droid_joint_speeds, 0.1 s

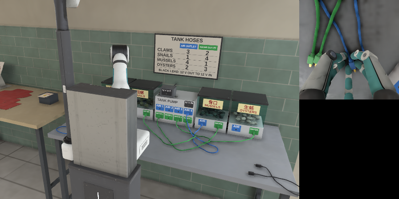R joints -27 40 100 -1 40 69, 550 254 16, 1 0 -100, 75 -66 1, 26, tips 0 -20 147, 19 -6 147, 13 17 148, -14 17 147, -18 -6 147. Torso joints 619. Base. Camera -838 -469 751, 88 32 -34, 35 -94 2

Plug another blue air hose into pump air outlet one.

[0.00, 0.00, 0.00, 0.00, 0.00, 0.00, 0.94, 0.000, 0.024, -0.025, -0.029, 0.009, -0.038, -0.068, -0.095, -0.033, 0.028, -0.029, -0.040, 0.045, 0.018, -0.036, 0.000, 0.000, 0.000, 0.00]
